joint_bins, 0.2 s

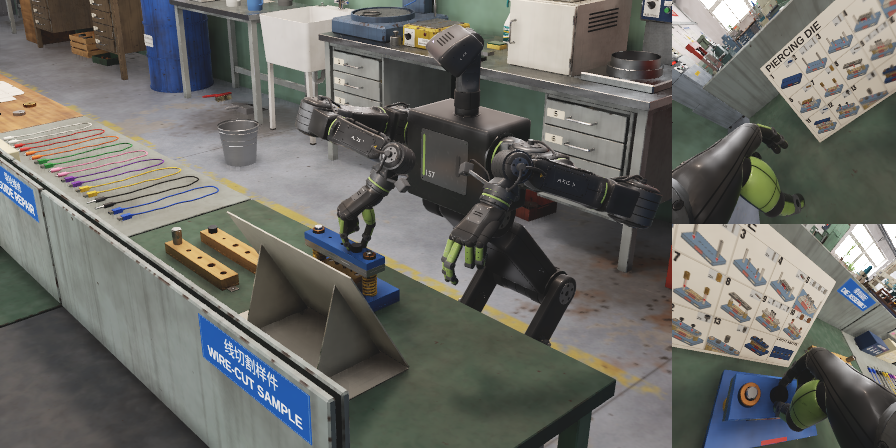R joints 107 2 -96 100 74 -101 121, 439 54 144, 1 1 -100, 90 -44 0, 10, tips 11 29 124, 16 62 125, 6 45 62, -10 43 56, -22 42 51. L joints 96 84 -73 114 81 -79 31, 439 396 209, 0 0 -100, -100 -1 0, 68, tips 15 -5 124, 24 -88 126, 6 -89 125, -10 -40 66, -21 -39 59. Torso joints 369. Base. Camera 1504 1344 939, -56 -72 -41, -78 63 -3

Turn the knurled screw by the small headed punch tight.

129 121 126 117 137 119 146 0 128 128 128 128 128 128 128 128 128 128 128 128 128 128 128 128 128 128 128 128 128 128 180 128 128 128 128 128 128 128 128 128 128 128 128 128 128 128 128 128 128 128
